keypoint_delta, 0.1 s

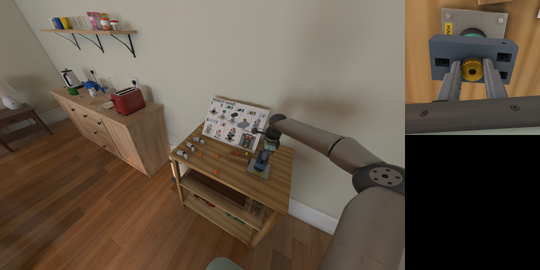R 345 564 518, 0 100 0, 36 0 93, 27. Base. Camera 1485, 0 63 78, 100 0 0

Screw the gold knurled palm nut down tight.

R500500500502500530498500470 B500500500
